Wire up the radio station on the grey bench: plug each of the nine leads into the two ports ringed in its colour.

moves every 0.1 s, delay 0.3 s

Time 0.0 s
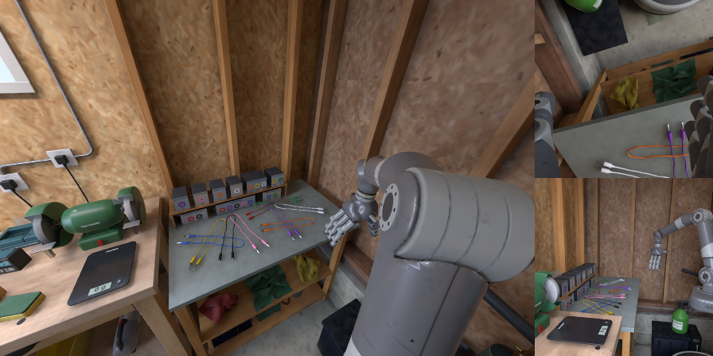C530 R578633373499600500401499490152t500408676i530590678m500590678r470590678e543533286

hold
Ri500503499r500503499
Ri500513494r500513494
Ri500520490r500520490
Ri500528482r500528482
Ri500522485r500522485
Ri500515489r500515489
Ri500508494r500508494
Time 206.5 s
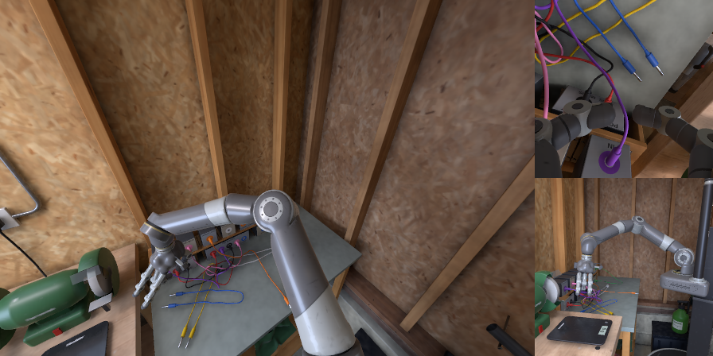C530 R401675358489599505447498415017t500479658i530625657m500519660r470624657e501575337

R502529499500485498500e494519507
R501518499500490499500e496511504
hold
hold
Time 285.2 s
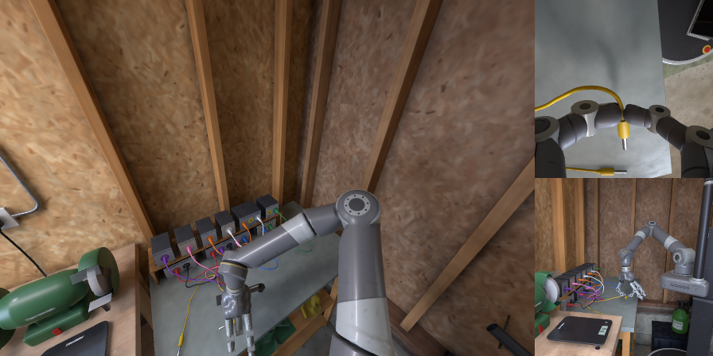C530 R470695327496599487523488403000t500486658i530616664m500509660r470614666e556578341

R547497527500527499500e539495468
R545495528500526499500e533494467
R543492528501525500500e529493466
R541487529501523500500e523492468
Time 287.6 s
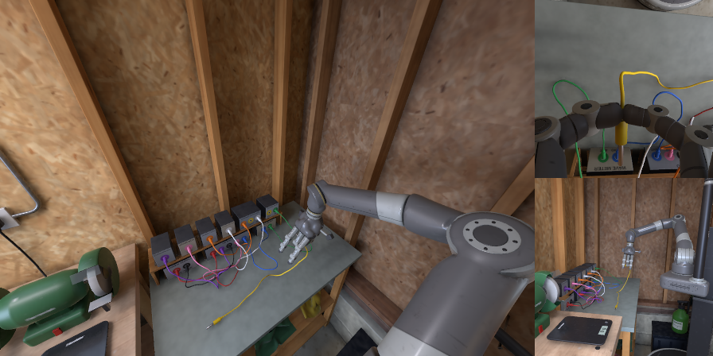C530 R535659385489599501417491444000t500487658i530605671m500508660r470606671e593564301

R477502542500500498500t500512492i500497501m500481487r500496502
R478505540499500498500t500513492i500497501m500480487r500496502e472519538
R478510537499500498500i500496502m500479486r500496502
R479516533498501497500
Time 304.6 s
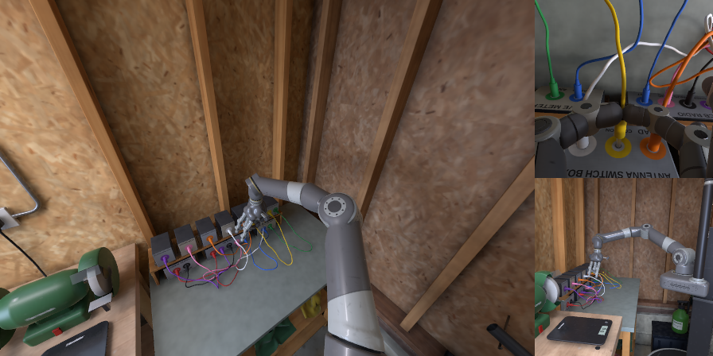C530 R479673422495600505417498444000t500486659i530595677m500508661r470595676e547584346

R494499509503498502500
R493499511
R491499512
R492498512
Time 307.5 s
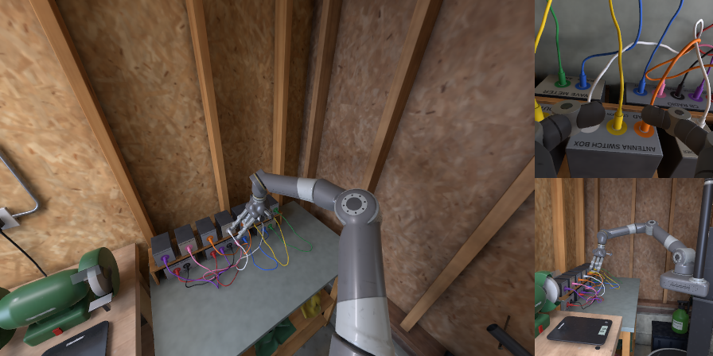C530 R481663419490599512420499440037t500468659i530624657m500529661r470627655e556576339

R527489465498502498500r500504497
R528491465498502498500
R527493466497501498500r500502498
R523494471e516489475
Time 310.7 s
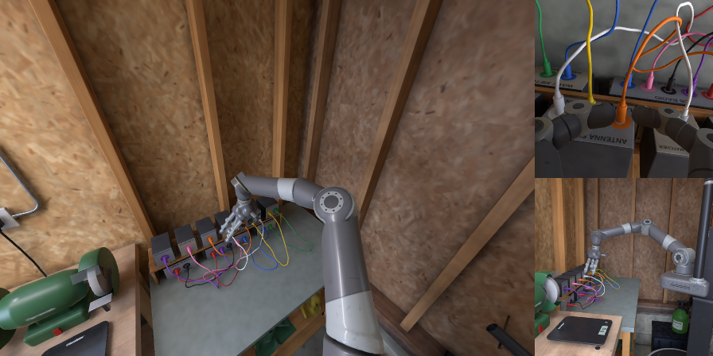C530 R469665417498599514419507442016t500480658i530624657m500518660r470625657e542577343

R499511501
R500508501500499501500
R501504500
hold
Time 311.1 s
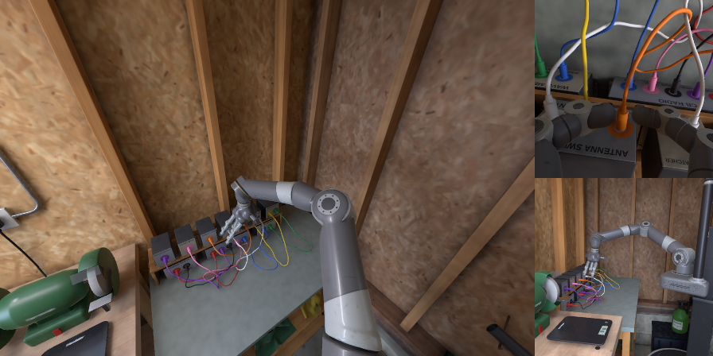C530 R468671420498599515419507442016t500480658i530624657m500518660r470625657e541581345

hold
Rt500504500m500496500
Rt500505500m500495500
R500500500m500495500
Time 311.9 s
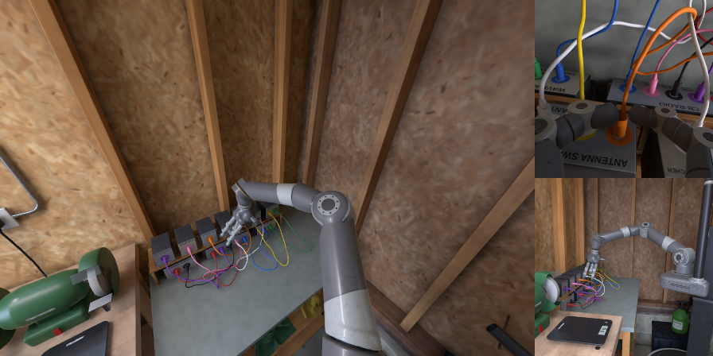C530 R468673420497599515420507441008t500483658i530624657m500514660r470625657e542582346

Rt500501500
Rt500502498i500499501m500495497r500499501
Rt500505497i500497503m500491495r500493506
Rt500508495i500494505m500488493
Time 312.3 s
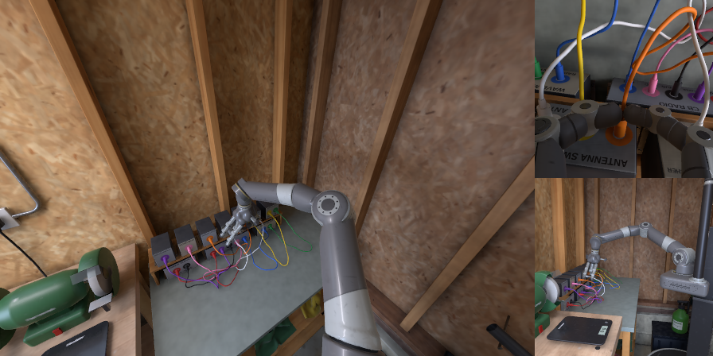C530 R468673420497599515420507441000t500486659i530624657m500510661r470625657e542582346

Ri500492506r500492506
Ri500492506r500492506
R499499503501500500500i500492506r500492506
R497499505501499500500i500492505r500492505
R495498507i500492505r500492505
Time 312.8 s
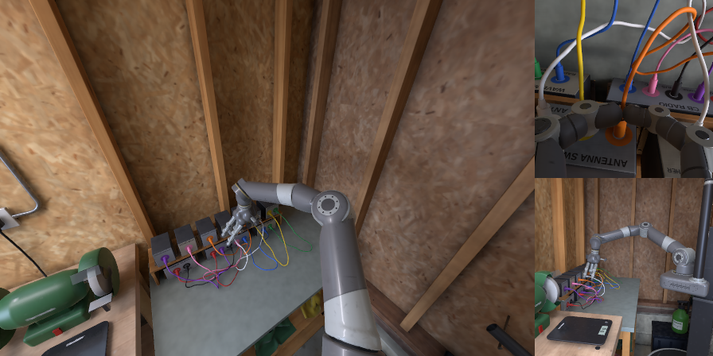C530 R468673420497599515420507441000t500486659i530619661m500509660r470618662e542582346

R494497509501499501500i500492505r500492505
R495497508502499501500i500494504r500492505
Ri500494504r500492505
R497498505i500494504r500493504
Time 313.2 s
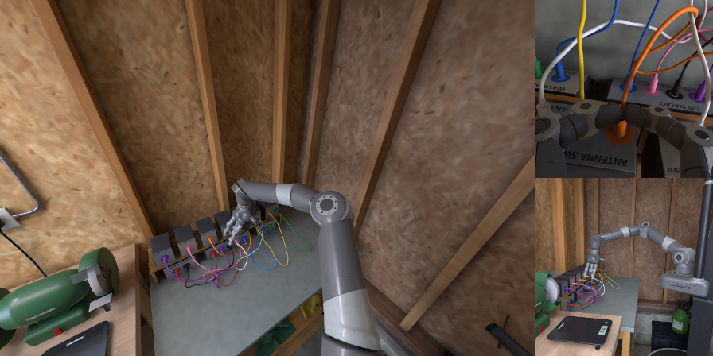C530 R467673421497599515420507441000t500486659i530610667m500509660r470608669e540582346

R498499503i500493504
R499499502i500493504r500496502
R500500501
hold
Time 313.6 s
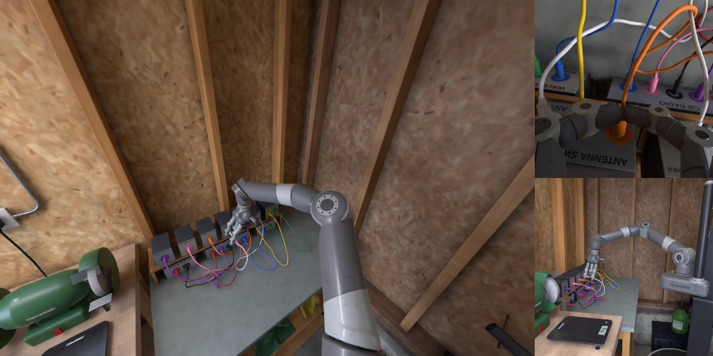C530 R467673421497599516420507440000t500486659i530603672m500509660r470602673e541582346

hold
Ri500499500r500497501
Rt500505496i500505497m500493495r500502498
Rt500499498i500517491m500502498r500512493
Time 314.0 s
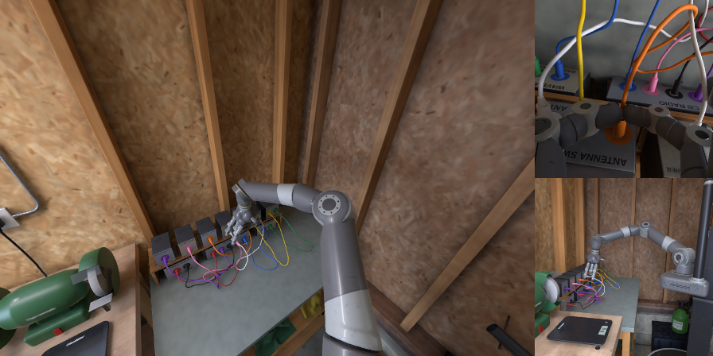C530 R468673420496599517420507440000t500486659i530596676m500509660r470601674e542582346

Rt500494499i500521488m500509499r500523485
Rt500493499i500516490m500510500r500519487
Rt500492500i500512491m500509501r500512490
Rt500495501i500510491m500504501r500505496
Rt500498501
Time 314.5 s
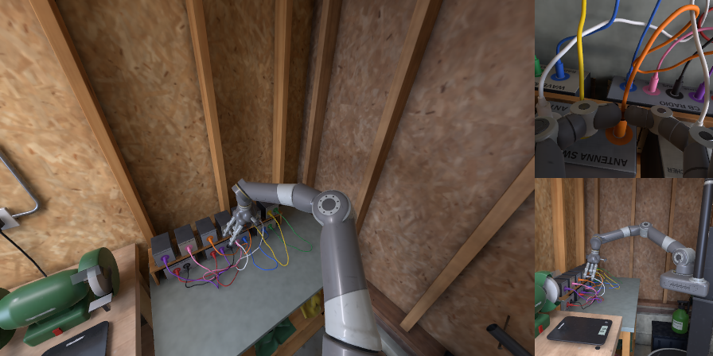C530 R468673420496599517420507440005t500484657i530613667m500513659r470617664e542582346

R500499499
R503491494t500501500i500505496
R508482489t500498500i500505496m500503500r500501499
R513475483499500501500t500489500m500511500e517483487
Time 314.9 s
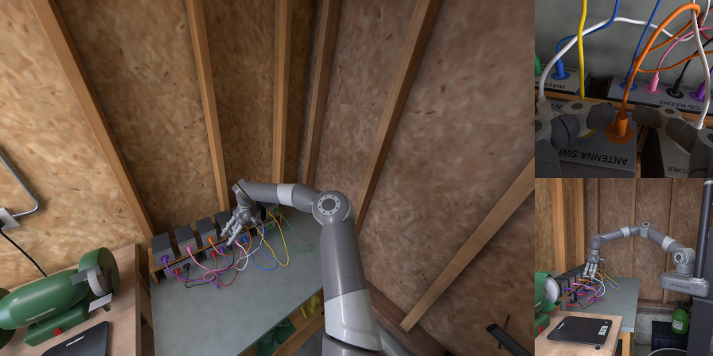C530 R468673420496599517420507440017t500478658i530621660m500519660r470622659e542582345

R517473480498501501500t500484501i500503497m500516501e521482484
R521473477498502501500e523479481
R524473474498503501500t500491501m500508501e525478478
R527477472497502501500
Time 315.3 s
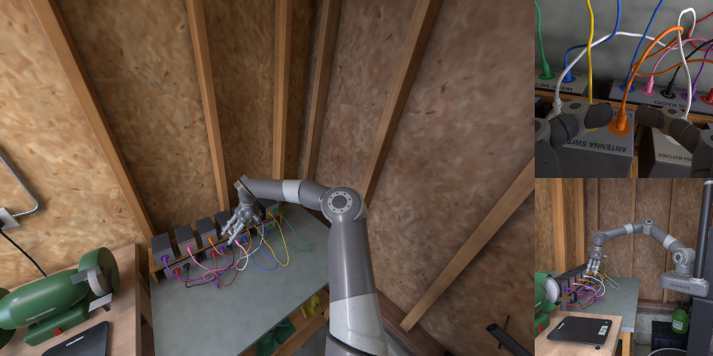C530 R472664415496599516420506440027t500474658i530624658m500524660r470624657e547576342

R530483470496502500500
R532488469496502500500
R532490469497502500500
R533491469497502500500e526488472
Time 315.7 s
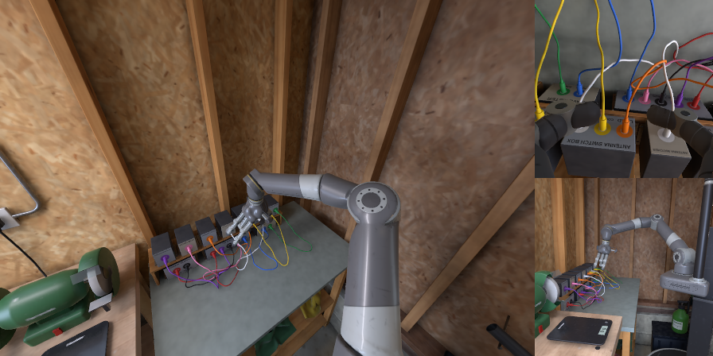C530 R483654403495599514418504443049t500463659i530625657m500535661r470625657e558566332

R531493470496501500500
R525495477
R517496484498501499500
R508498492498501499500
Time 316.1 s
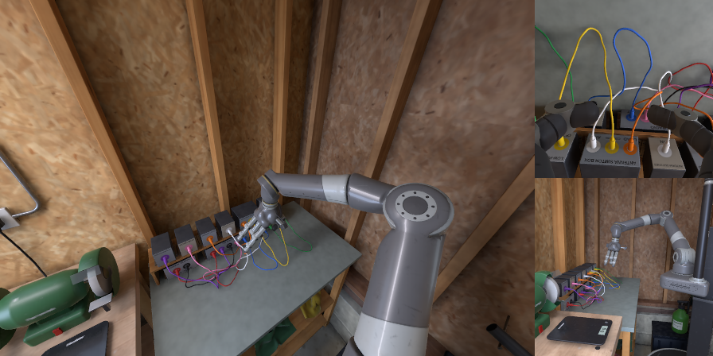C530 R497649389495599510417501445050t500462659i530625657m500535661r470625657e570559318

R503499498
hold
R500500500
hold
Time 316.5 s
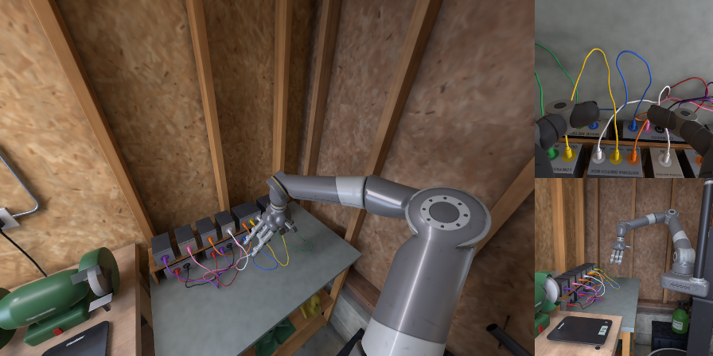C530 R503648383495600508416500445050t500462659i530625657m500535661r470625657e575556310

hold
hold
hold
hold
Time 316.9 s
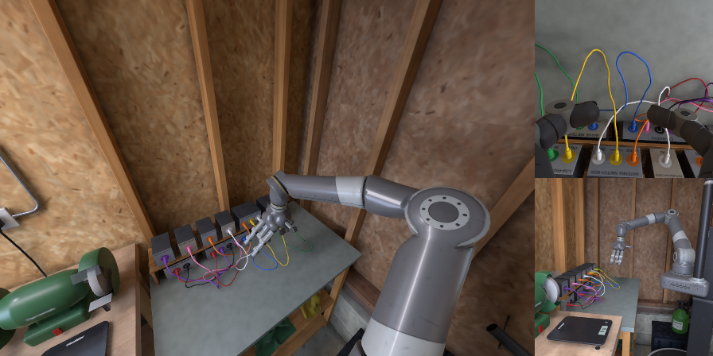C530 R503648383495600508416500445050t500462659i530625657m500535661r470625657e575556310

hold
hold
hold
hold
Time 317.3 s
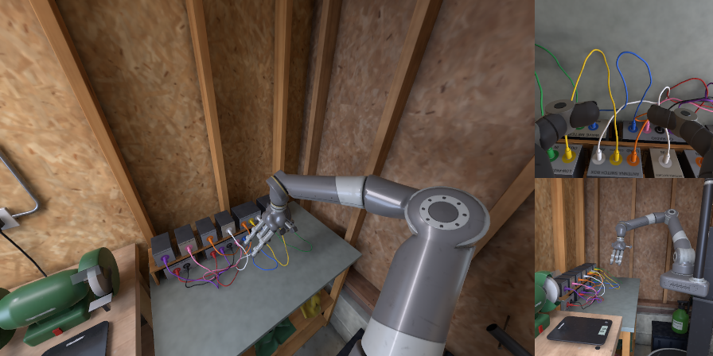C530 R503648383495600508416500445050t500462659i530625657m500535661r470625657e575556310

done
